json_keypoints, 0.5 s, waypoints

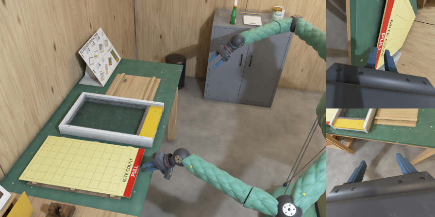R 781 -376 257, 65 29 -70, 41 -91 0, 80. L 1038 407 61, 84 1 -55, 55 1 84, 20. Base. Camera 777 1387 1244, 14 -77 -62, -98 -19 2
{"right": {"points": [702.8, -411.3, 340.2, 761.0, -330.4, 256.7, 801.8, -421.7, 256.6]}, "left": {"points": [937.3, 405.3, 127.0, 1048.6, 407.0, 78.0, 1026.7, 406.6, 44.5]}, "base": [0.0, 0.0, 0.000]}

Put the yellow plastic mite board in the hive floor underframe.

{"right": {"points": [703.6, -411.1, 339.7, 761.7, -330.2, 256.1, 802.5, -421.5, 256.0]}, "left": {"points": [970.3, 404.3, 87.3, 1084.1, 406.6, 44.3, 1064.0, 406.1, 9.7]}, "base": [-0.2, -0.1, 0.000]}
